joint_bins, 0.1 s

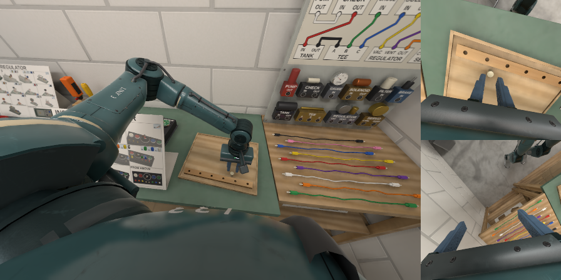R joints 17 120 0 99 122 -102 8, 313 -475 438, 0 0 -100, 0 100 0, 110. L joints 89 32 -116 104 82 -65 97, 415 125 62, 0 1 -100, -38 93 1, 23. Torso joints 493. Base. Head 31 47. Camera 98 41 570, 58 35 -73, 52 -86 0

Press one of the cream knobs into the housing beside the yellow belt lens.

128 128 128 128 128 128 128 255 124 126 127 124 125 131 128 54 128 128 128 128 128 128
